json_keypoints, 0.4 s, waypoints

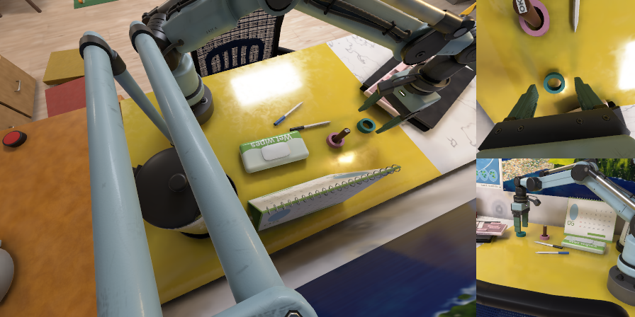R 496 -271 47, 0 0 -100, 0 100 0, 72. Camera 20 -388 440, 13 34 -93, 93 -36 0
{"arm": {"points": [496.1, -271.5, 167.0, 495.8, -317.2, 46.9, 495.9, -225.3, 47.0]}}

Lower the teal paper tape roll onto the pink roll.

{"arm": {"points": [499.9, -275.3, 135.9, 499.6, -307.0, 15.8, 499.6, -243.1, 15.9]}}
